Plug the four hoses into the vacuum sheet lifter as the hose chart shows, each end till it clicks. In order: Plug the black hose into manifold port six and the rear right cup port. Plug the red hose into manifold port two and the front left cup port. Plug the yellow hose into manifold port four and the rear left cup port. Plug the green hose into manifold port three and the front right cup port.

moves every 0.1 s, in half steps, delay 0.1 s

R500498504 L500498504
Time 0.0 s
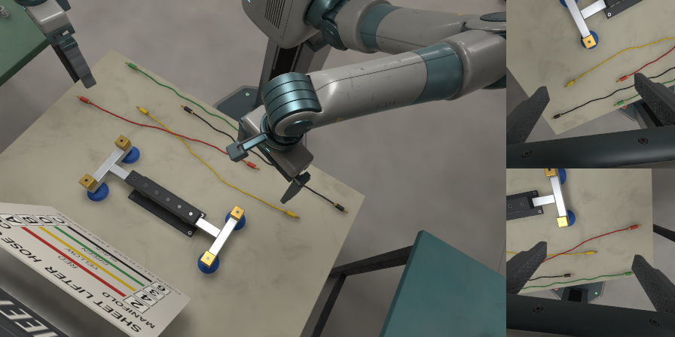C566 R416649373500600500435500576128e425596457 L522657315500600500435500576128e603583343

B498501505
B492502519
B485503536
B478504551
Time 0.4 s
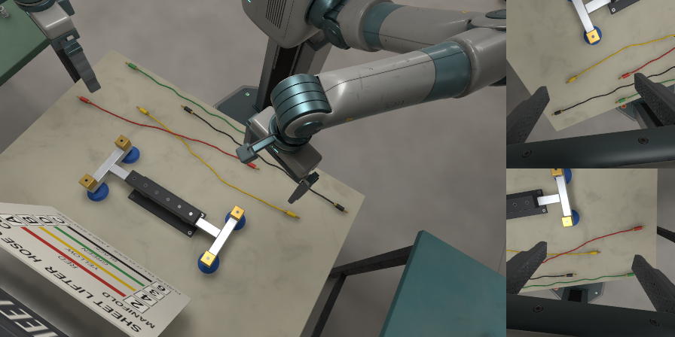C566 R421650369501600500432500574128e427596455 L528658315501600500432500573128e607583344

B473505561
B472506566
B473505563
B477504555
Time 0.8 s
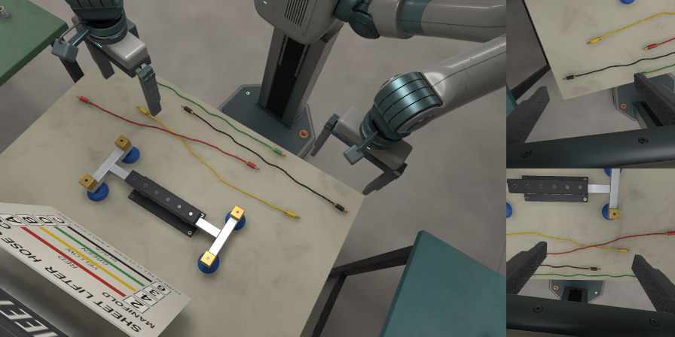C566 R455649354500600500420500560128e442596440 L570657320500600500420500560128e639583361

R490504502 B483503541
B491502523
hold
hold
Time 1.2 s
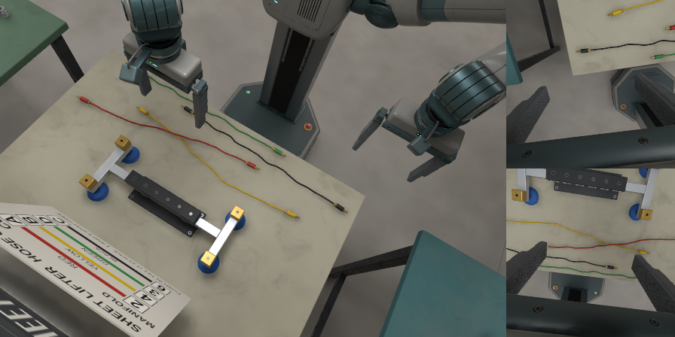C566 R472649348500600500415500552128e454597430 L590657326500600500414500552128e658583377

hold
hold
hold
hold
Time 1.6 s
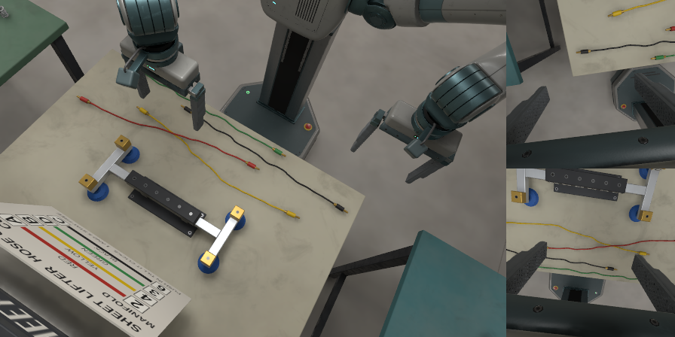C566 R472650347500600500415500552128e454596430 L590658325500600500414500552128e658583377

hold
hold
hold
hold
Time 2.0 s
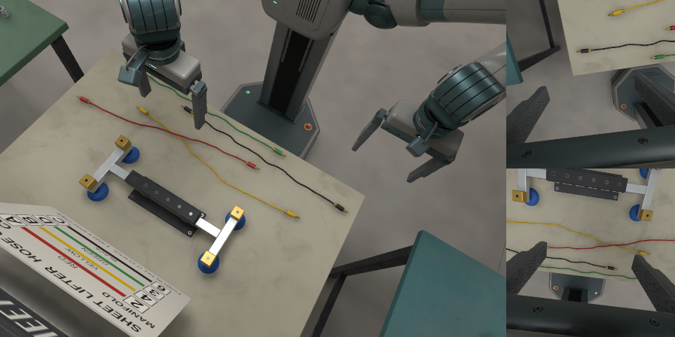C566 R472649348500600500415500552128e454596430 L590658325500600500414500552128e658583377

hold
hold
E491500
E468501
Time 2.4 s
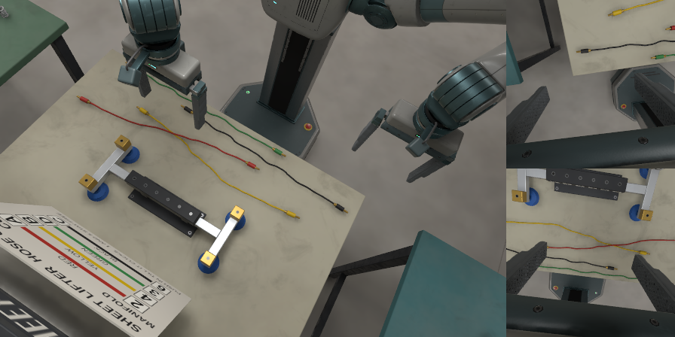C566 R472649348500600500415500552128e454596430 L590658325500600500414500552128e658583377

E439502
E418503
E418503
E440502
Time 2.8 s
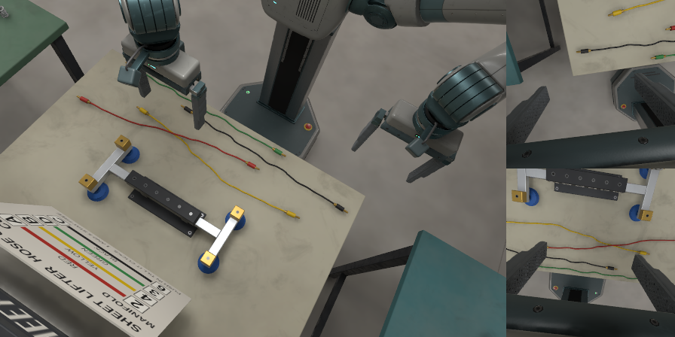C566 R472649348500600500415500552128e454596430 L590658325500600500414500552128e658583377

hold
hold
hold
hold
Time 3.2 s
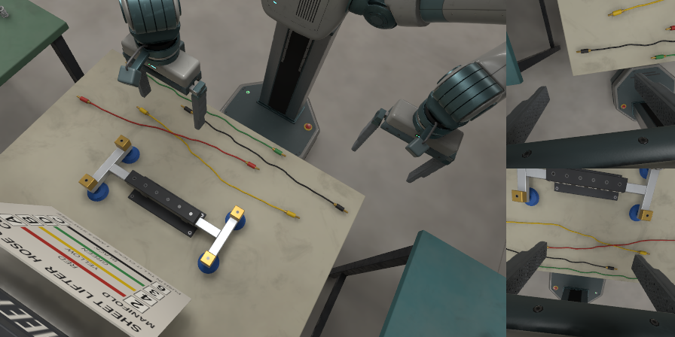C566 R472649348500600500415500552128e454596430 L590658325500600500414500552128e658583377

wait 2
R501506506499508491460 L511502507496498500460
R507514507498518482460 L526506512490494499460
R512526512498532466460 L548512517482490497460
R517532513495544454460 L569516523475488497460
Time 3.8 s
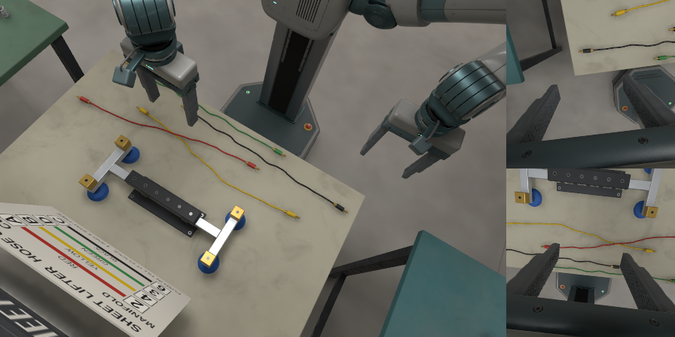C566 R473651348506600500418505557082e452597431 L593659326500600497413502550086e661584378

R520540513494556440460 L586518529471488502460
R521544511494562433475 L594518534469490507472
R520538509497558438500 L584516533474496511500
R517528504498548447500e424560549 L569514528479502511500
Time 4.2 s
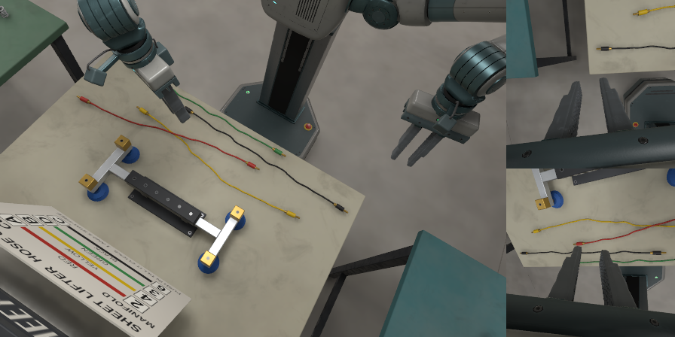C566 R476659350540591489450532580028e433609440 L608662331498598479410508543028e683594390

R513522502499540456500e442548543 L556510522484504512500e589622523
R508520502498534463500 L550508521486504511500e577636511
R506516501498528471500 L541506517490504511500e563630506
R504512502500522477500 L531506516492506510500e542602507
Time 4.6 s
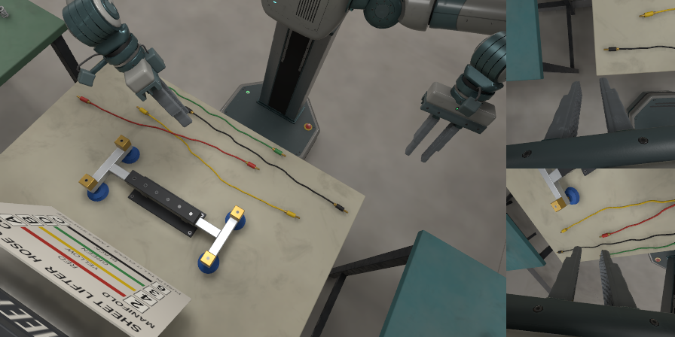C566 R478662349554581479474540588028e426614446 L616664334491595470411505544028e695611393

R502508503500518481500 L519506512494506509500
R502508503499516484500 L515506512494506509500
R502508503499516484500 L515504512493506507500
R504508502498514485500 L516506511494506509500e525526536
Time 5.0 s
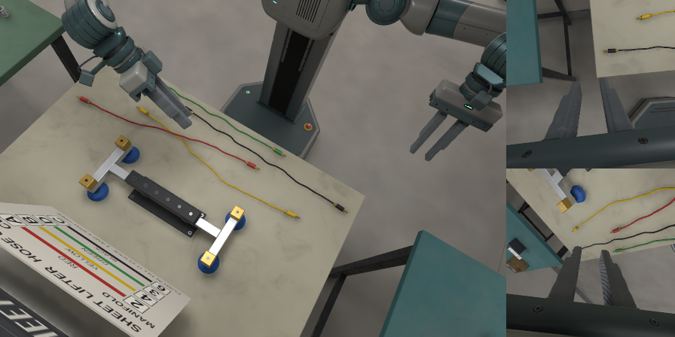C566 R479664349561575472489542590028e420619452 L620665336483593466412501548028e703629396

R502506503499516484500 L517506513494508509500e525508548
R502506503498516485500 L515506512495508510500
R503506501499516484500 L515506512493506511500
R503512501500522477500 L514512515489510516500e526464595
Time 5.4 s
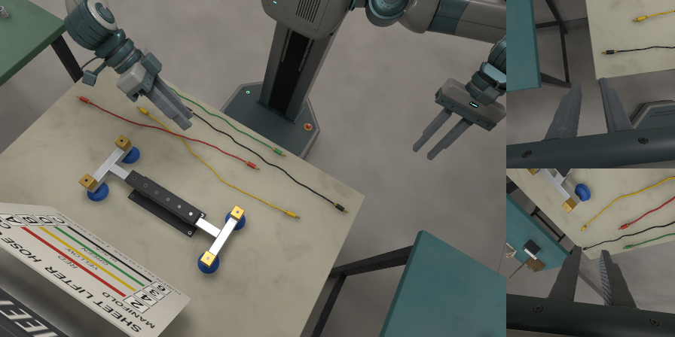C566 R479666349564570467500543590028e418622454 L622666337477591464414499551028e706629404

R504520500500536465500 L513524518484520527500e531456634
R504528500501552452500 L511534521478528537500e533472652
R504532500502564442500 L502544522473536545500e532516635
R502534499503572437500 L488554519467540546500e529564600
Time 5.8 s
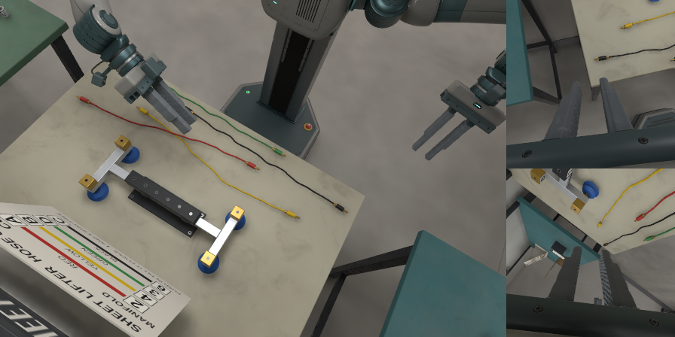C566 R480670348568553449534538586028e410630464 L624672340455580460424489564028e712624429

R498540497505576436500 L468568508468546543500
R496540498506578437500 L450578498469550538500
R496538500508578441500 L437580490473554528500
R493534507512578443500e520428487 L428580483477556516500
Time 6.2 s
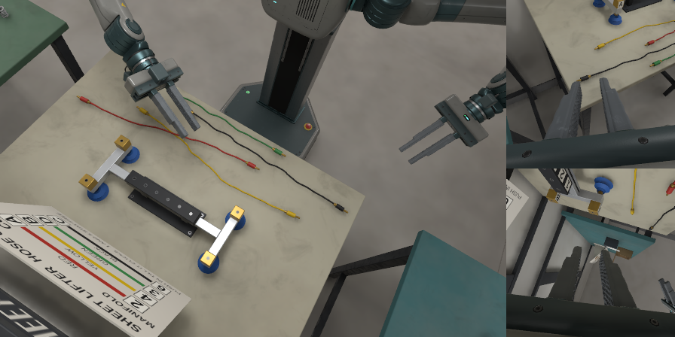C566 R480676348557535426573518566028e407633472 L618683341430561462444487582028e715636435

R487536513515580448500e533418463 L421574476482558504500
R477540516520584452500e535436450 L415570473486560492500
R474544523525588456500e541456433 L410564469487560480500
R476546529530590461500e538484425 L410558469489556467500
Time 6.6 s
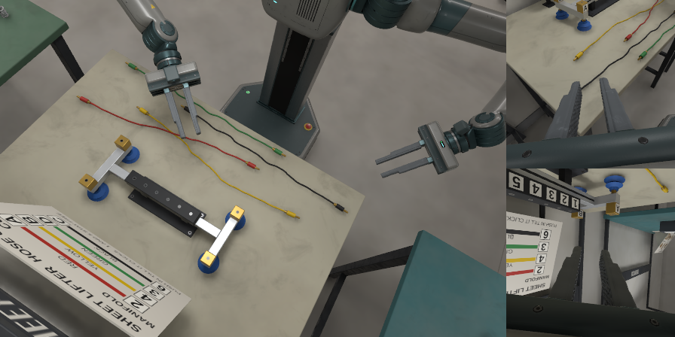C566 R478683349524530408597483519028e412620466 L604697335419557486480496598028e711650411

R479546539532590464500e545488413 L417548472489552455500
R485546547534588467500 L425540474488546446500
R489544554535590469500 L435532479488540442500
R492544559536592471500 L446524481487534437500
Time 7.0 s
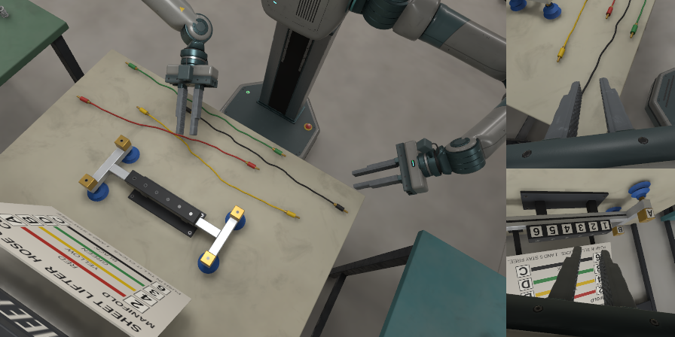C566 R475690355489545411590466472028e418619456 L592704331433575502506503600028e702650390

R494544563534592472500 L456518485483530435500
R497544568533594473500 L461512486480528433500
R502542572531594474500e579504411 L469508491479526431500e378476390
R507542573532594476500e578498421 L475506494477524432500e372470400
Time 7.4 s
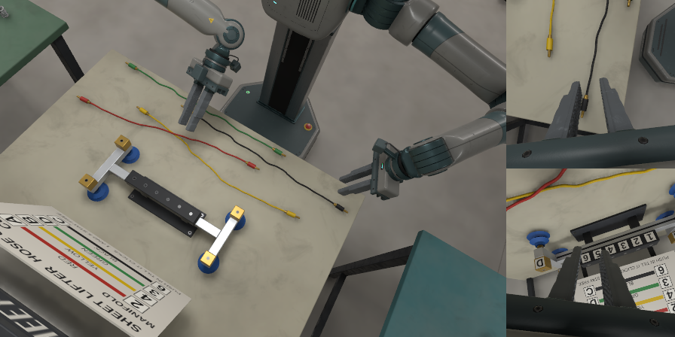C566 R474698365457565437556464425028e431617439 L584708328466594504526505597028e684650368

R513540574532592476500e569506434 L483506496475522433500e373466412
R520542577532592476500e554524443 L489510497475522433500e370464423
R523546580532594476500e537544454 L493514497473522434500e369470428
R525550579532592476500e524556462 L496520498473522434500e368478438
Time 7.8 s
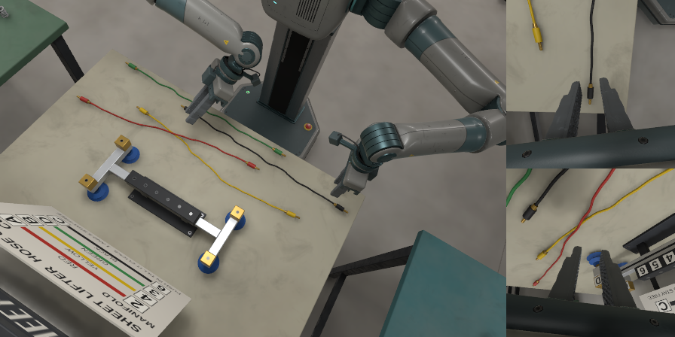C566 R475706378444580478504476403028e442618428 L581710326504600493540505591028e664645353

R525550571530586479500 L497528499475520440500e380492450
R524546562526574481500e509544480 L500532500477518448500e388492459
R521536548519556486500e510520486 L501528502483514461500e415488473
R514526534513538490500e509508492 L501520502487510475500e437486482
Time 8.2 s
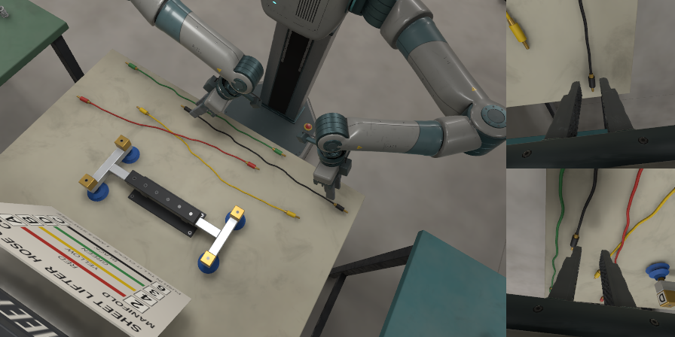C566 R479714389453586518456494410028e445626422 L581715326534591478552501586028e644642344

R510514520507522496500 L502510503493506485500e461486491
R505508511 L502506503e476484496
R501502506502504499500 L499502503
L499500503499500498500
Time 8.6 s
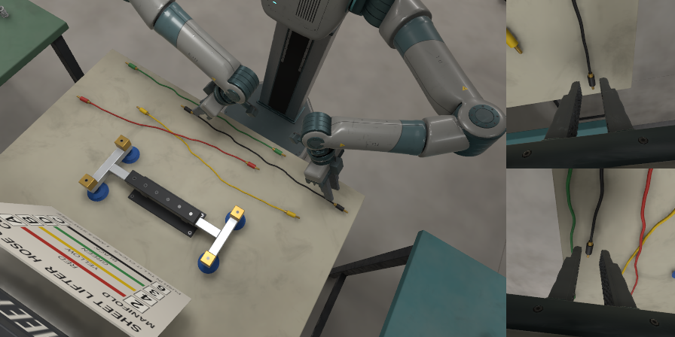C566 R480717392458586528444499417028e446627421 L582717326542587473555500584028e636639342

hold
hold
hold
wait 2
R499498506 L499496506
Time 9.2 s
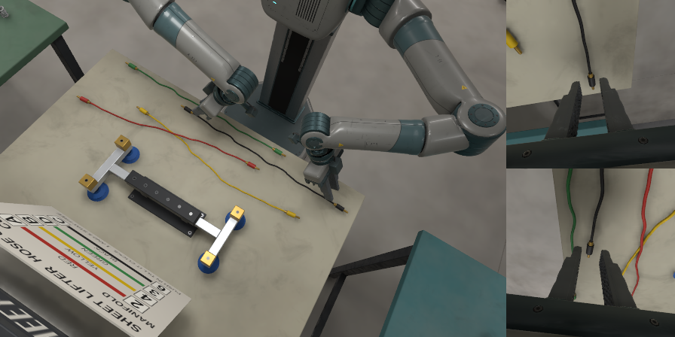C566 R480717392458586528444500417028e446627422 L581717326542586472555500584028e635638341

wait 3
L499496503
hold
hold
R491510508 L510508496
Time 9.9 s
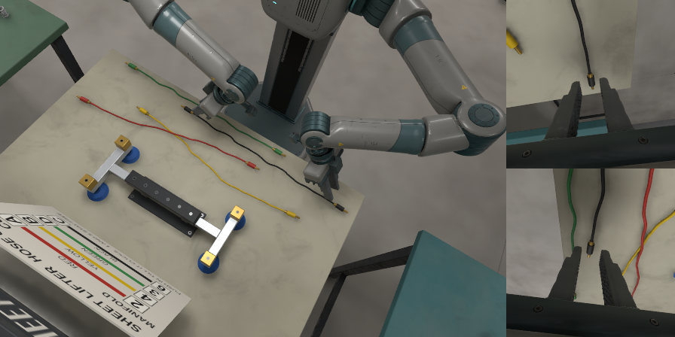C566 R480717392458586528444500417028e446627422 L581717326542586473555500584028e635638341

R481522514 L519522488
R466540525 L534540479
R460550530 L543550474
R460554530499498498500 L543554474
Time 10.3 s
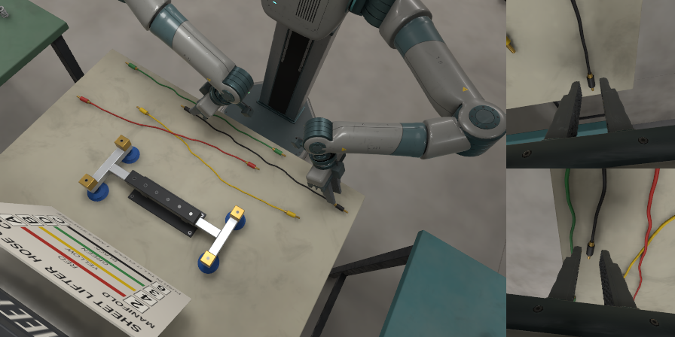C566 R477721394458586528444500417028e444629423 L585721323542586473555500584028e638640342

R468552524 L535550481
R477540516 L523540488
R486530511 L510528494
R494516506 L504516500
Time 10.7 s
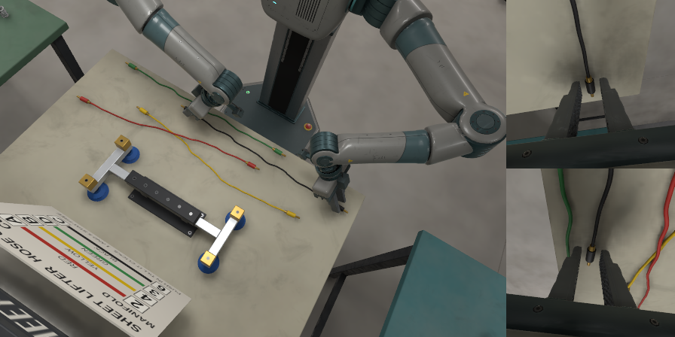C566 R471730398459587528445500417028e438635426 L591730320542586473555500584028e643645343

hold
hold
R499500503500500500472 L501500502500500500472
hold
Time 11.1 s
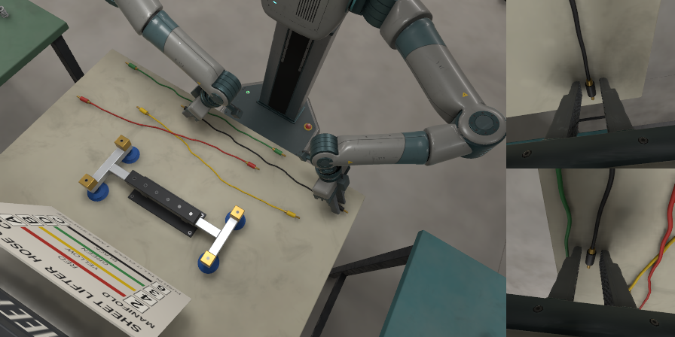C566 R471731398459587527445500417028e438635426 L591731320542586472555500584028e643646343

hold
hold
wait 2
R503476501 L498476504
R503450498497502499500e501466506 L490448506499498503500
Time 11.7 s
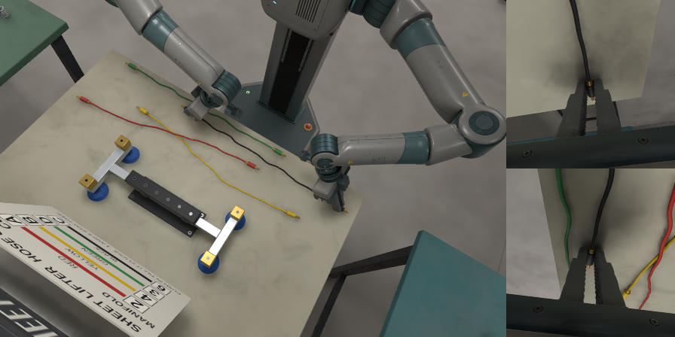C566 R471731398458587527445500417012e438635426 L591731319542586472555500584012e643646343

R494414490491504496500e486440527 L475414509497494511500e499458503
R480392487483508492500e468428551 L457396510495486519500e499450503
R463384483477512486500e449428574 L442390510494480528500e498450504
R452388480473516484500 L431394507492476533500
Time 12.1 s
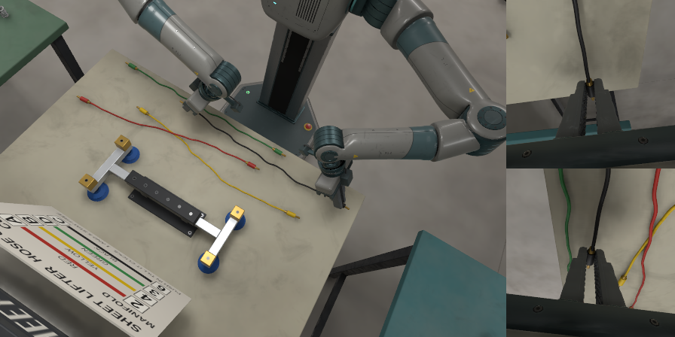C566 R470717396462589523443497418012e433624433 L587718320537589473551505586012e644638344

R445394475471516483500 L426400506492474536500
R443396472469516484500 L427406503493472537500
R442402467468516482500 L425412500493472537500
R441410461468516482500 L423420498493472537500
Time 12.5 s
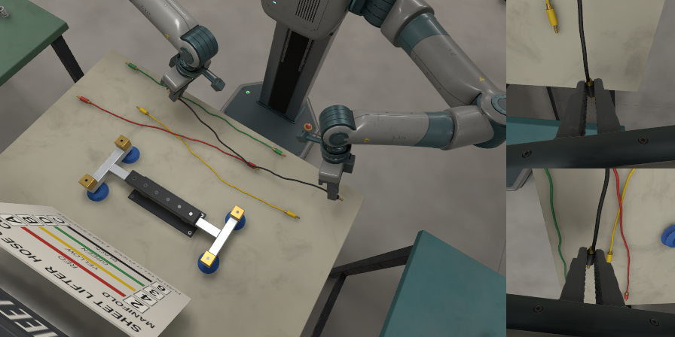C566 R461700391473596511435490425012e423616449 L574702321522594473535518592012e644632345

R436422453468516482500e461486571 L417430495491472539500
R430434444469516484500 L414442490491472539500
R427446432467516485500 L411456485491474539500
R425458424467516485500 L409466481491474539500e470494493
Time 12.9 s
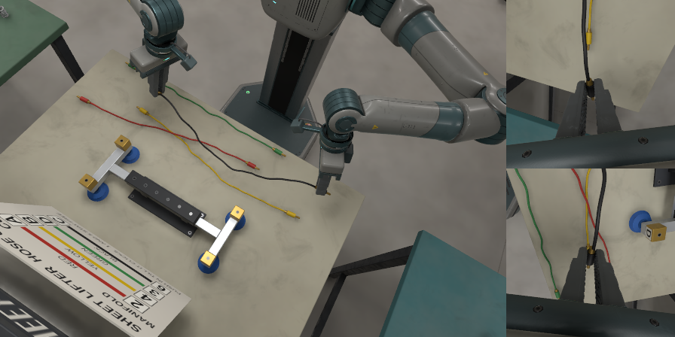C566 R450687383483599495427485434012e417614460 L561690319506595471514528595012e641629344

R421468415467516485500 L406476478491474539500e467496492
R418474409469516484500 L403482476491474539500
R417478403467516485500e488534500 L402488474491474539500
R416482402467516485500e491534494 L402490474491472539500
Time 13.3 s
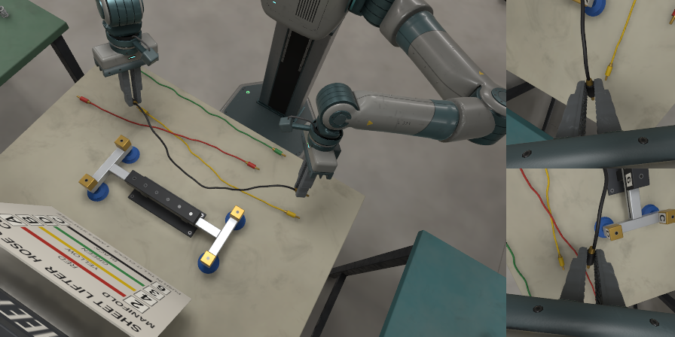C566 R439682370491598481420482443012e415618462 L547687315493594466495533594012e637629343

R417484401467516485500e495534489 L402492471491472539500
R418484402467516485500e498536482 L402490471489474540500
R425486405467516485500e501538478 L403492473489474540500
R433488410467516485500e501542476 L403494473491474539500
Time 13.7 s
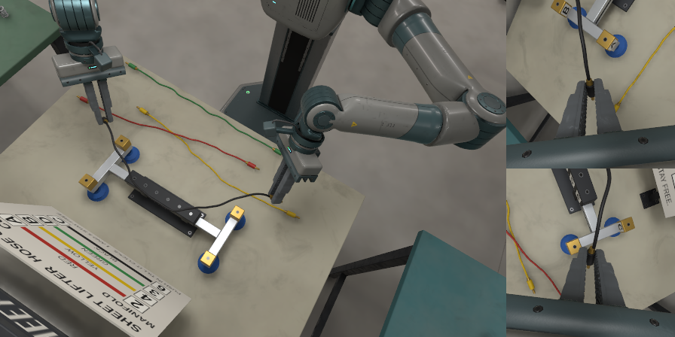C566 R423679351498593463413481455012e414624460 L528686309477588458470535589012e628632341

R445492414466516483500e500546474 L403498476492474540500
R454500418466516483500e501546478 L401502477492474540500
R465506425466516483500 L394504485489474540500
R473510434466516483500 L388506494491474539500
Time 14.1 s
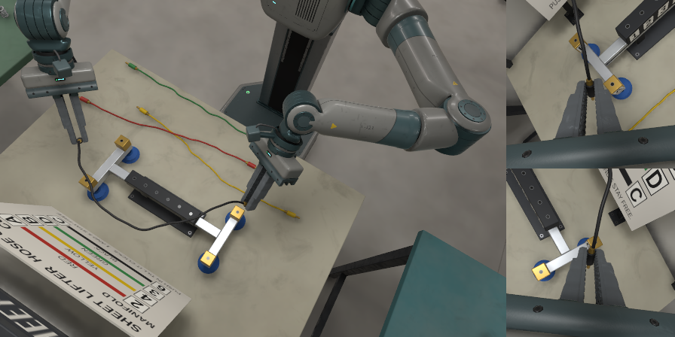C566 R414678337503585447407483467012e413631458 L511686305466579450449529581012e618636339

R483514449467516485500 L381508513491476534500
R488518465471514487500 L374508528491478531500
R496520482474512488500 L373508546492480529500e377532506
R499520491478510488500 L376506553494482525500
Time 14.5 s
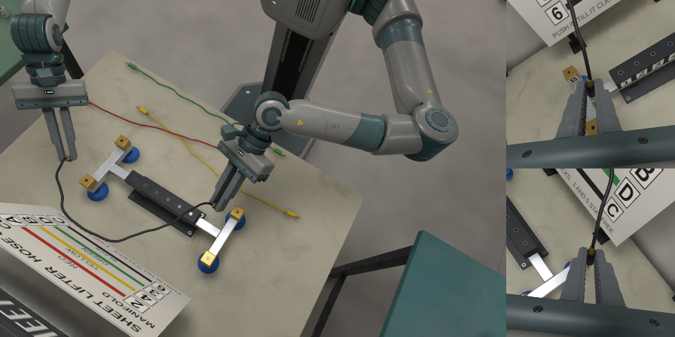C566 R410681328505575434404486477012e412637458 L494687305460571442435523573012e606641338

R502520496479510489500 L379506559493484523500
R503520498482510490500 L380508560495486522500
R504522500482508490500 L380508560495486522500
R503522501482508490500 L380508557495486522500e372532539
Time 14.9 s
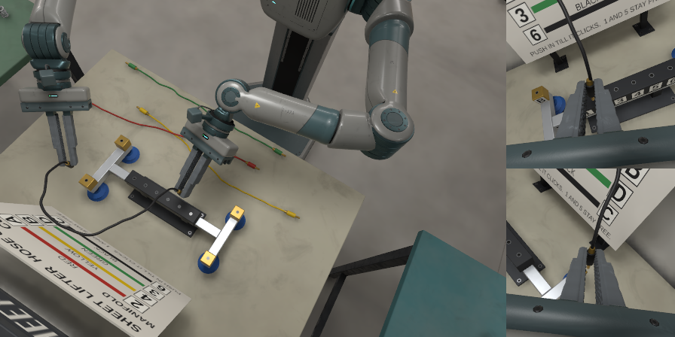C566 R410684327505566425402490485012e409642463 L473689314457563435425516565012e585646340

R502522499480508491500 L381508559494486520500
R502522499480510491500 L385508557494486520500
R506528499479510489500e492532514 L402514551494486520500e394538554
R511534498481510488500e495536510 L423516538495486522500e415534548
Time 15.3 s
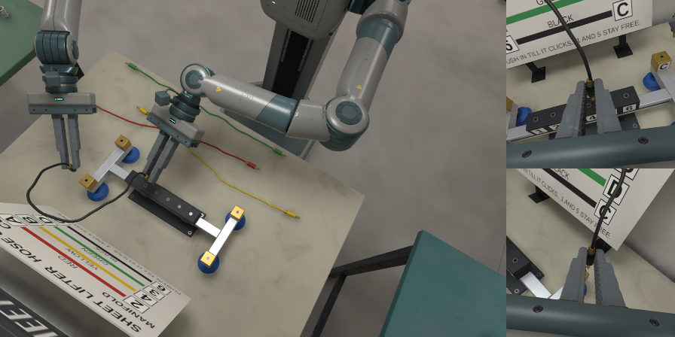C566 R409689327504557418401495491012e407649468 L450691324456555429418507557012e559653350

R513534499483508492500 L455520523496490517500e449532532
R513530502487506494500 L480516510497492514500e476528517
R513518502 L498510504
hold
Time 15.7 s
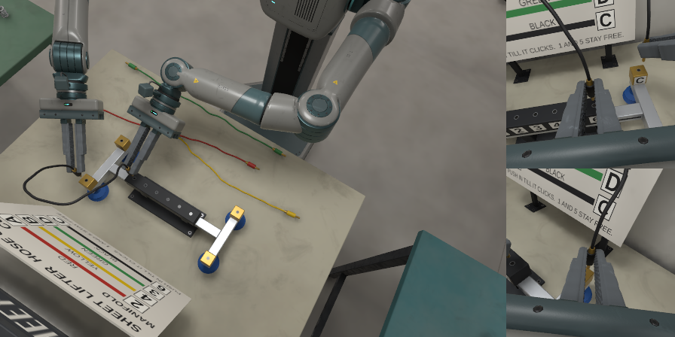C566 R411695326503549413400500496012e406654471 L441694328455549425414501551012e553657354

hold
hold
hold
R503498501
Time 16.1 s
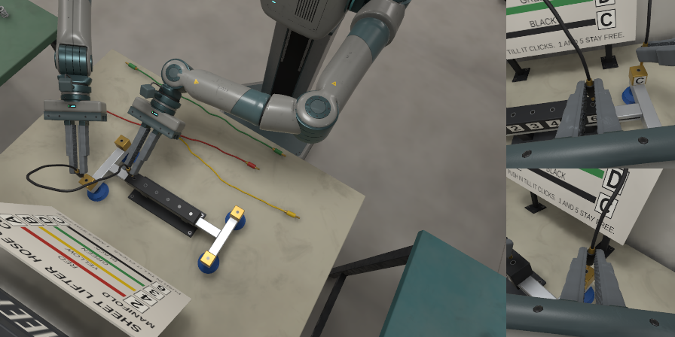C566 R411696326503548412400500496012e406654471 L442695328455548425414500551012e553657354

L504498500
L506496499
R506498501
hold
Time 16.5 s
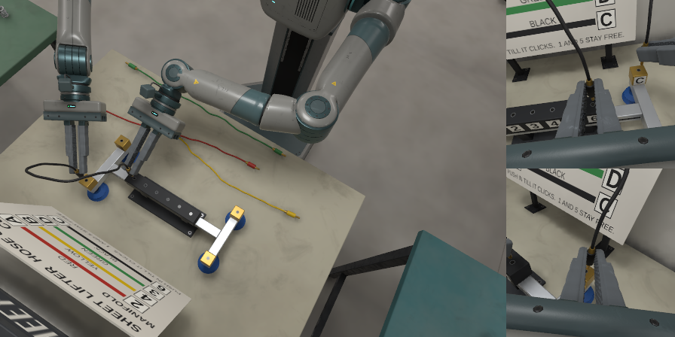C566 R411696326503548412400500496012e406654471 L442695328455548425414500551012e553657354

hold
L503498501
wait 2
R506502501 L504502500
R507506500 L504508500
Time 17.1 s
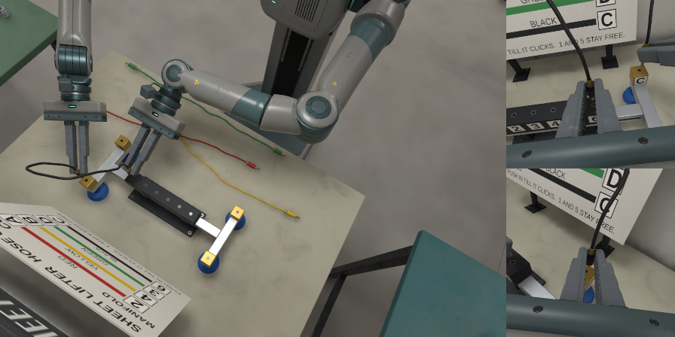C566 R411696326503548412400500496012e406655471 L442695328455548425414500551012e553657354

R508512497 L504514500
R508516497 L504520500
R506520499 L503522501
R506522501 L504522502
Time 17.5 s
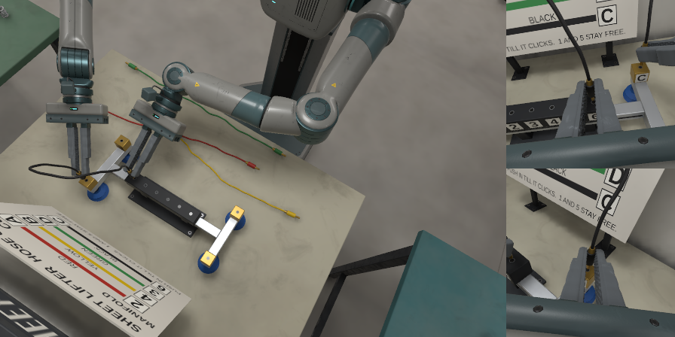C566 R412699326503548412400500496012e406656470 L442698328455548425414500551012e554659354

R506522501 L504522502
R504524502503500501500 L504524502502500499500
R504530502 L503530501503500498500
R504538502506500499500 L503538501505500497500
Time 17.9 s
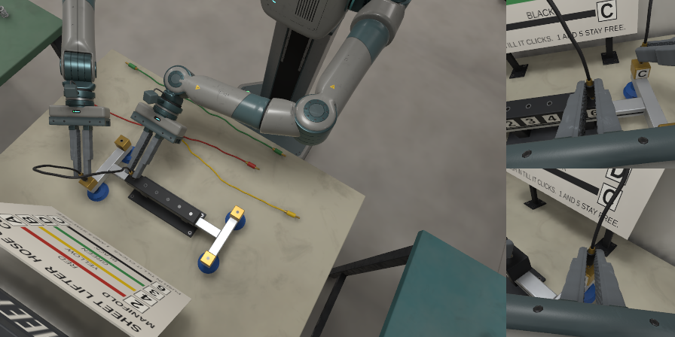C566 R412701326503547412400500496012e406658470 L442701328455548424414500551012e554661354

R504536500506500499500 L503536501505500497500e498514504
R503538501 L503538501507500496500e499512503
R503540501 L503536501e495506503
Le495506503
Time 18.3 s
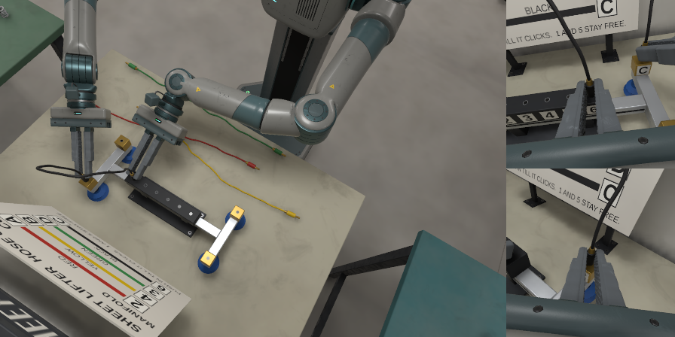C566 R412704326503547412400500496012e407659469 L442703328455547424414500551012e553663354

R504516502504500500500 L503518501505500497500
R504504502503500501500 L503504501503500498500
R504500502 L503502501
hold
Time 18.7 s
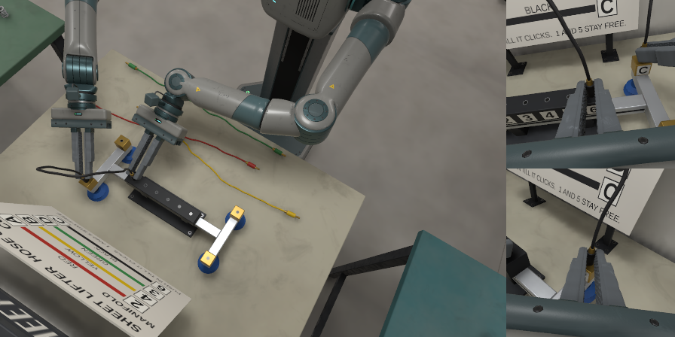C566 R412704326503547412400500496012e407660469 L442703328455547424414500551012e553663354

hold
L503502501500500500500
hold
hold
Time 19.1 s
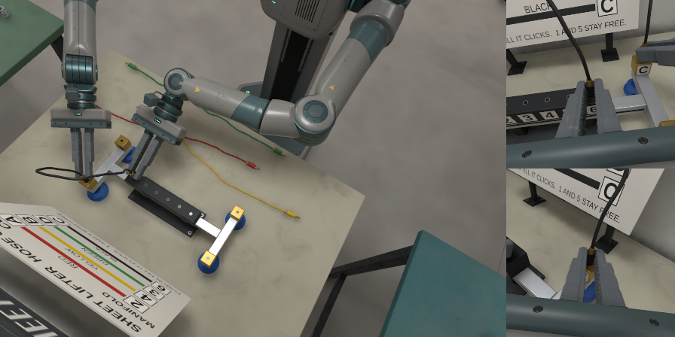C566 R412704326503547412400500496012e407660470 L442703328455548425414500551012e553662354

hold
hold
hold
hold
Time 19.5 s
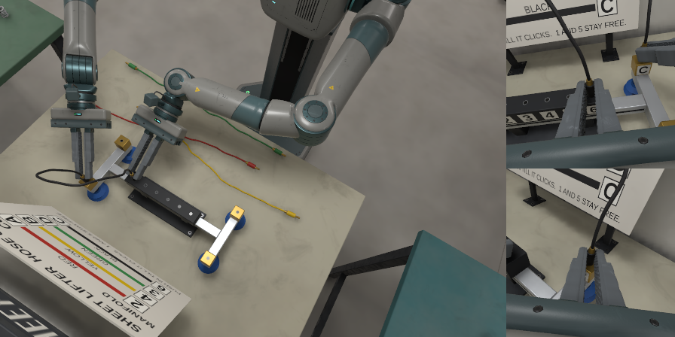C566 R412704326503548412400500496012e407660470 L442703328455548425414500551012e553662354

hold
hold
hold
hold
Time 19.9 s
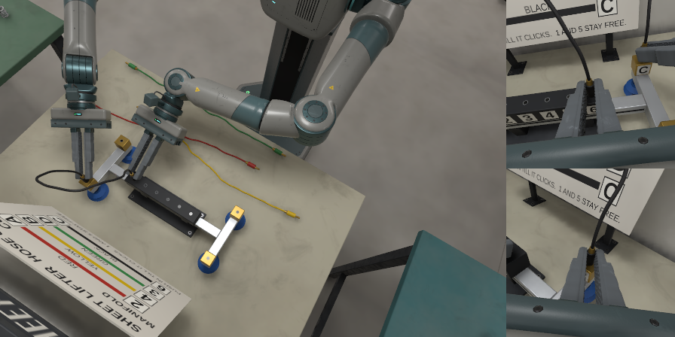C566 R412704326503548412400500496012e407660470 L442703328455548424414500551012e553662354

hold
hold
hold
L503498501500500500500
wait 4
R504500502502500499510 L503498501500500500510
R504500502502500499507 L503498501500500500506
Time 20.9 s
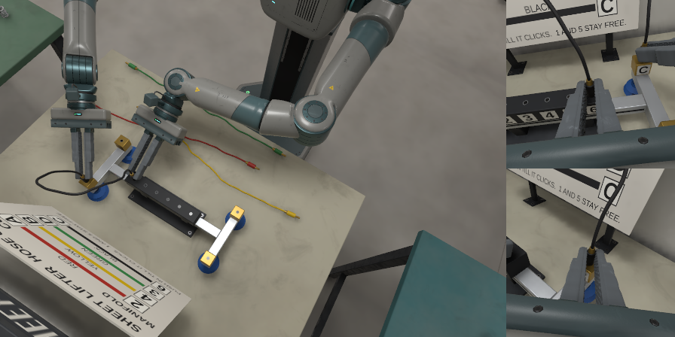C566 R412704326503548412400500496013e407660470 L442703328455548425414500551014e553662354

R504496500500500500500
hold
R505492509 L507494507
R504484526 L515486521
